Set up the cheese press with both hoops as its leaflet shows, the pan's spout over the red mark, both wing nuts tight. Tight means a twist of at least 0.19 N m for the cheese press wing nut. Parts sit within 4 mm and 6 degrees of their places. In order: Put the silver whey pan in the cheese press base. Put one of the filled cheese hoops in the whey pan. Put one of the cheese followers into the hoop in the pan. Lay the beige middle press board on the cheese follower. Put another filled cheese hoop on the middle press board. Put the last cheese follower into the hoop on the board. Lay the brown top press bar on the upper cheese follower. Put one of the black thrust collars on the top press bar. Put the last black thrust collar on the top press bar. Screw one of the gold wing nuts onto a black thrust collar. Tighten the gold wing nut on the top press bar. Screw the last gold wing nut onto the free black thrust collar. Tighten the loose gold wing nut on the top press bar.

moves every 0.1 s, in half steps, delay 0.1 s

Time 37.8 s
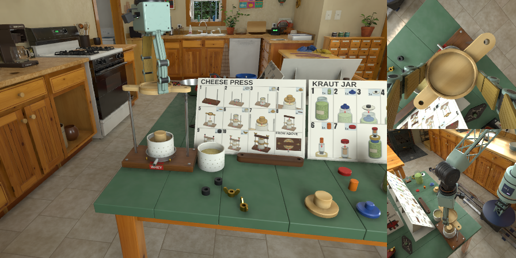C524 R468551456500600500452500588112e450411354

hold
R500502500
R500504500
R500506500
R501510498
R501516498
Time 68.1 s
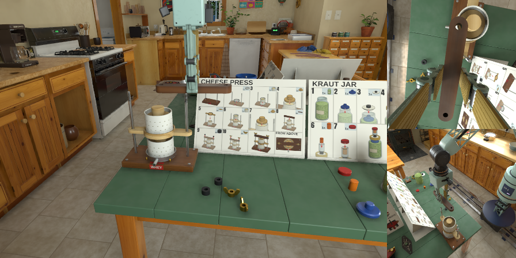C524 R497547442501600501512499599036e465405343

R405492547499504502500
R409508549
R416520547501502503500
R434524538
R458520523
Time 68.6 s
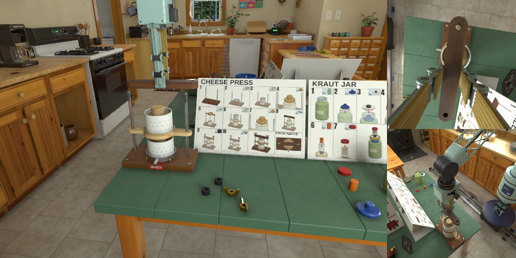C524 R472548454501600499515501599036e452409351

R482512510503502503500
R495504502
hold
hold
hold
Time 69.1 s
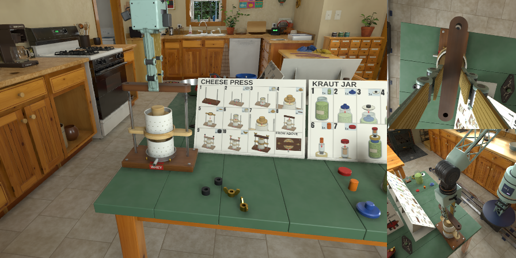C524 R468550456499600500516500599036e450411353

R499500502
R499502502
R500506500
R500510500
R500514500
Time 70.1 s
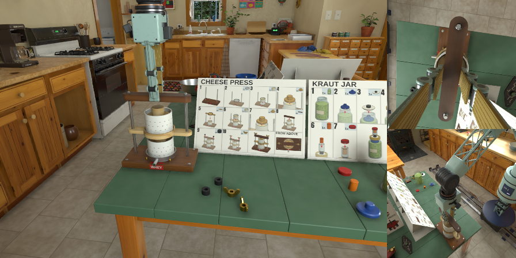C524 R468560456499600499516501599036e450414356

R500518500
R500512500
hold
hold
hold
R500502500500500500516
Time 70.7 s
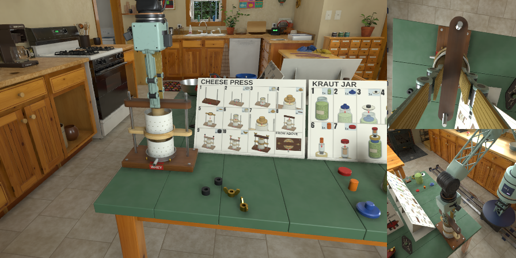C524 R468564456500600500515500599036e450416358

hold
R500500500
hold
hold
hold
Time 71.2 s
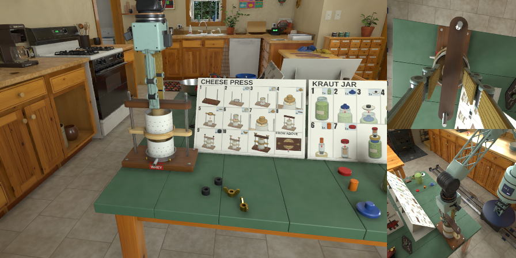C524 R468564456500600500515500599052e450416358

R500494500
R500486500
R504472495
R508458488
R520450473
R536450451
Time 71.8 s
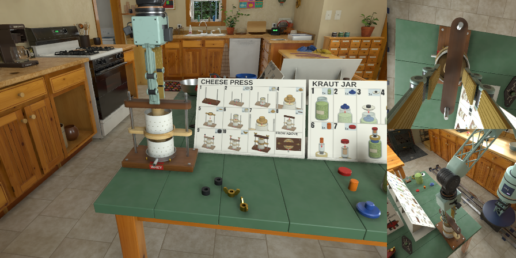C524 R469559455500600501515499599052e450413355

R549468432
R557492422
R558522425
R558540431
R558554442
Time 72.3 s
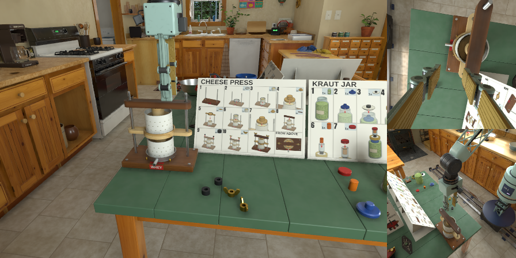C524 R482554438500600502515498599052e457402342

R557568452496502499500
R556576460
R554578468
R552580472
R550584477
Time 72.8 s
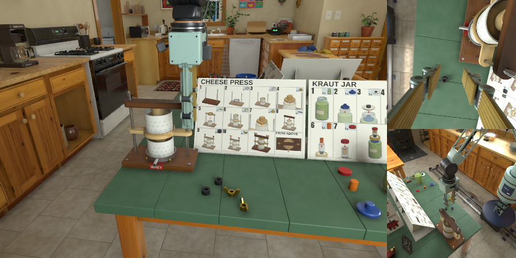C524 R498572425499600500516500599052e468407344

R550584479
R550584484
R550586484
R547584487
R540570489
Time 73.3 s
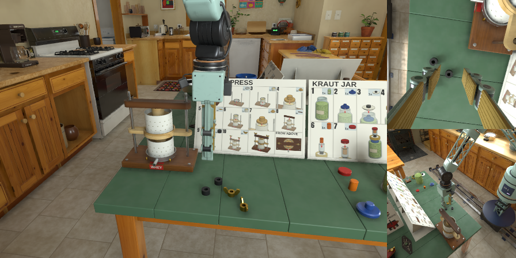C524 R512596420499600499516501599052e481420352

R527550490
R515528495
hold
R502500501
R500500500
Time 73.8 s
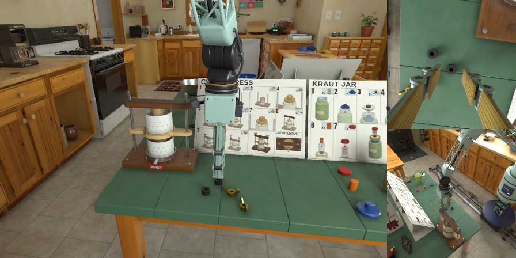C524 R518607418499600500516500599052e487428355

hold
R500506500500500500491
R500520500
R500534500
R500538500
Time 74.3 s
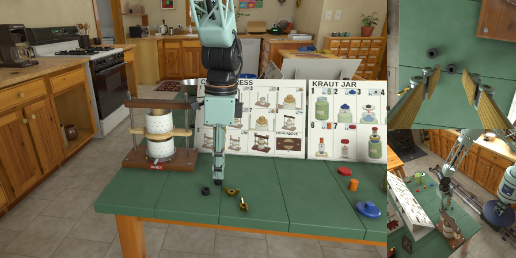C524 R518609418500600500516500599052e488429356

R500534500
R500528500
R500520500
hold
hold
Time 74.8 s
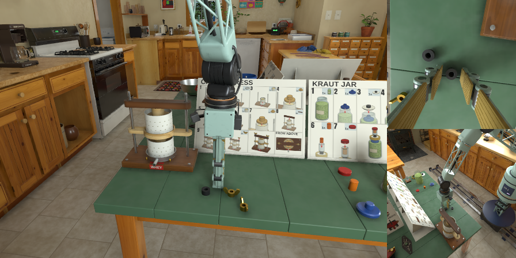C524 R518618418500600500516500599043e489435359

hold
hold
R500500500500500500460
R500500500500500500460
R500500500500500500460
R500500500500500500460
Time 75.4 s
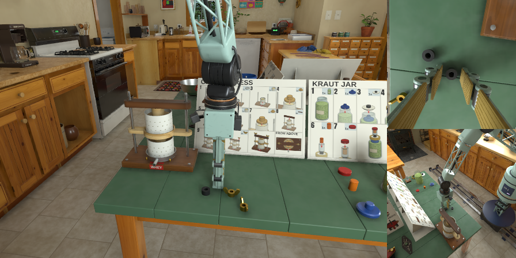C524 R518618418500600500516500599040e489435359

hold
hold
R500492500
R500480500
R499456502
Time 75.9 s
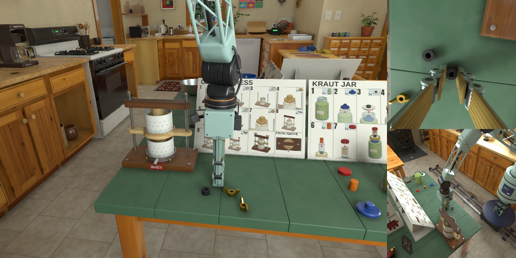C524 R518617418500600500516500599024e489435359

R498430506
R496410511
R494404517
R492406523497502501500
R489406526
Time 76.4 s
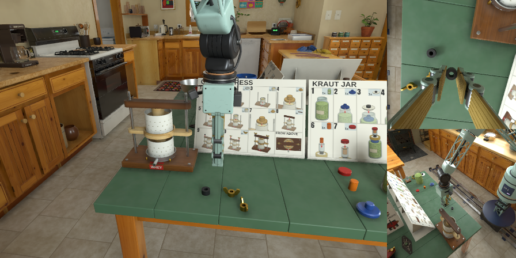C524 R518598420500600501516499599024e484422352

R488406530
R484408533
R481410536
R479412537499502502500
R475414542
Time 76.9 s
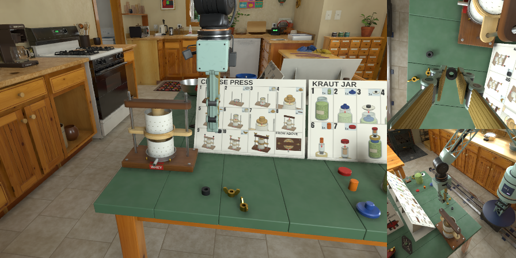C524 R514572428500600500517500599024e477412345

R469418546
R461428552
R454440560500498500500
R446460564
R442486562500498500500
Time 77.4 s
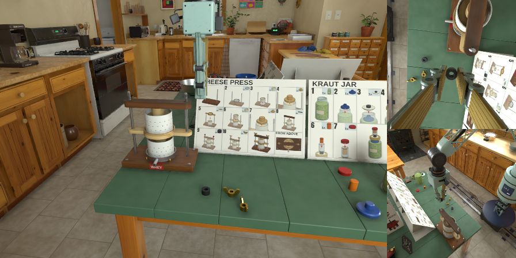C524 R504551441500600500517500599024e468408345

R450504552
R465510532
R484508516
R495504507
hold
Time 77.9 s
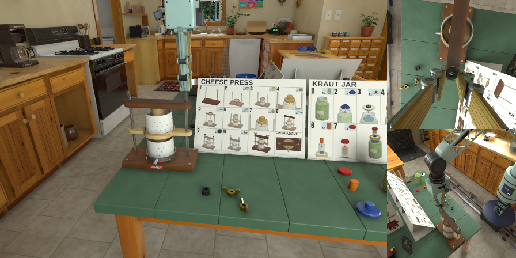C524 R493550452501600499516501599024e462412351

hold
R500502500
R500506500
R500510500
R500512500
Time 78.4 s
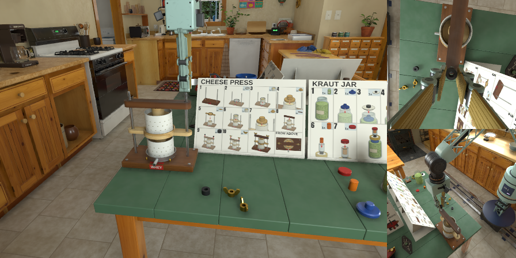C524 R493550452500600500516500599024e463412351

R500516500
R498520499
R500528500
R500530500
R500524500
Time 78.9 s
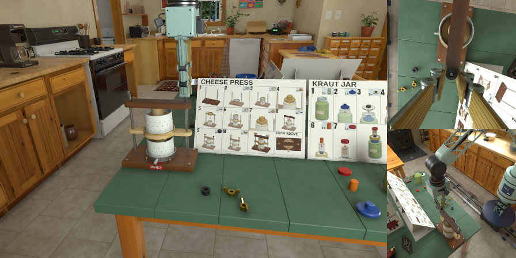C524 R493556452500600500516500599024e463414353

R500512500
R500504500
hold
hold
hold
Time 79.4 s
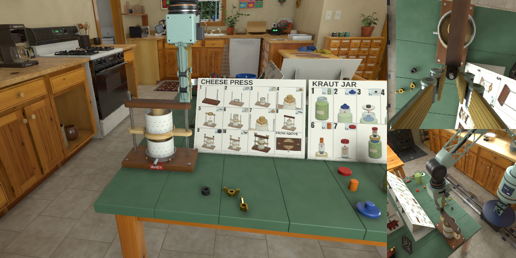C524 R493559452500600500516500599024e464416354

R500500500500500500519
hold
hold
hold
hold
hold
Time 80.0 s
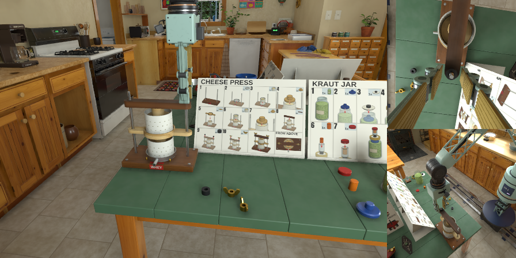C524 R493559452500600500516500599043e464416354

R500494500
R500482500
R505464493
R510444482
R521442463
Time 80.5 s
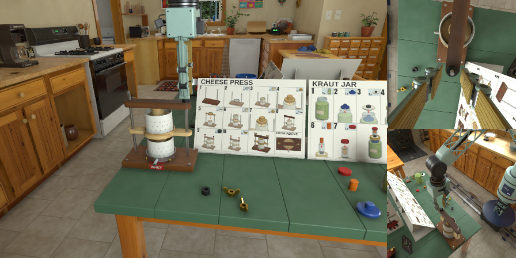C524 R494554451500600500516500599043e463414352

R532462437
R538496422
R535530417
R529558423
R523574434
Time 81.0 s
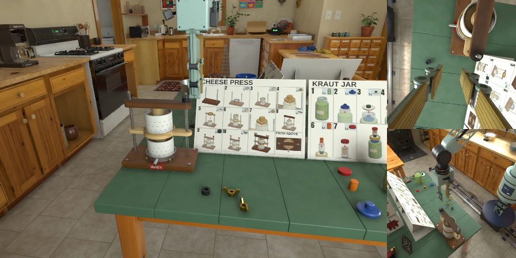C524 R503552433500600501516499599043e467403340

R516582442
R511588449498502499500
R508590454
R506592458
R504596459
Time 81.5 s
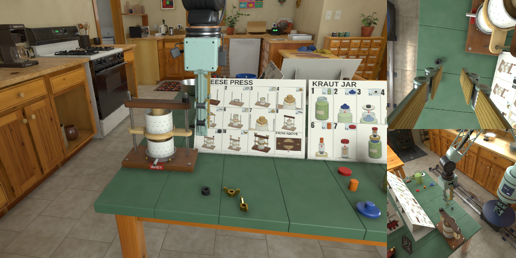C524 R506575418499600501517499599043e473406341

R503594461
R502594463498498499500
R504594465
R504580470
R502556477
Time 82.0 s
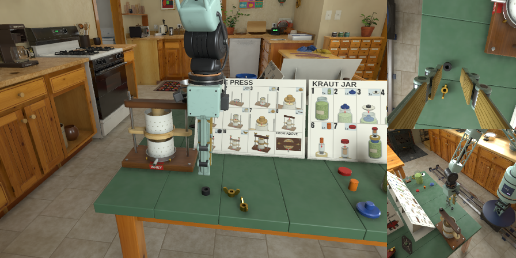C524 R508602408499600499516501599043e480417349

R500530489
hold
hold
R500498500
hold
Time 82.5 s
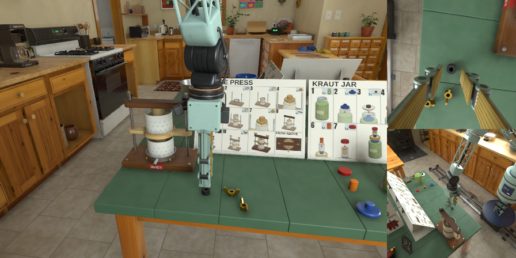C524 R508607406500600500516500599043e482421352

R500508500
R500520500
R500532500
R500538500
R500536500
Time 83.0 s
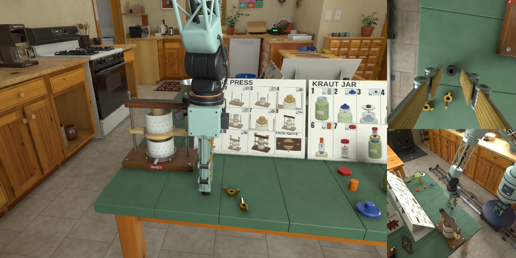C524 R508612406500600499516501599043e483424354

R500530500
R500516500
hold
R501502498
hold
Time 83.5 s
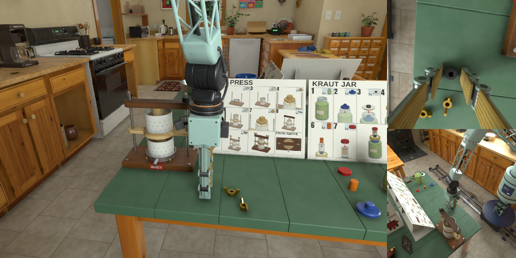C524 R508618406500600499516501599043e485429357

hold
R500500500500500500460
R500500500500500500460
R499500502500500500460
R500500500500500500465
hold
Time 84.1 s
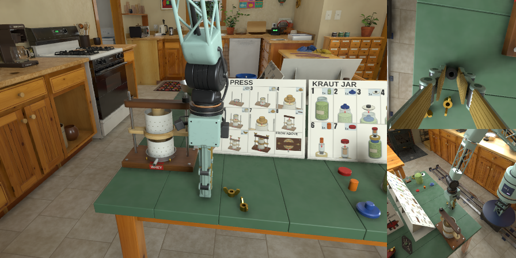C524 R508618406500600500516501599025e485429357

hold
R500496500
R500486500
R494474504
R488462511
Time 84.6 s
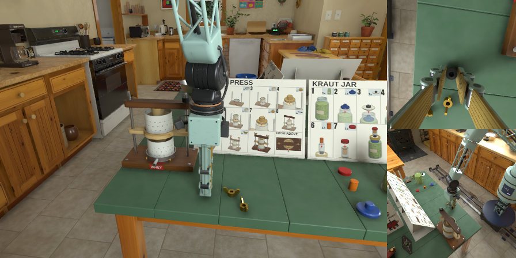C524 R508617406500600500516500599024e485428356

R476446521
R462428531
R453418539500502500500
R449416542
R451418544
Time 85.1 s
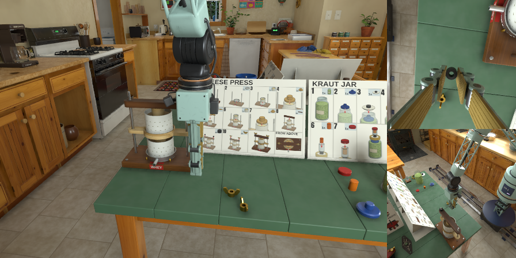C524 R500600412501600500517500599024e475417352

R448418545
R448420545499502502500
R447420547499502502500
R446422547
R443424548
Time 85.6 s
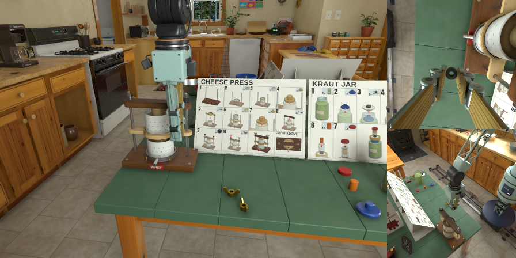C524 R485578424501600500518500598024e461407347

R442428552
R441430554
R438434557
R435440560
R431450563
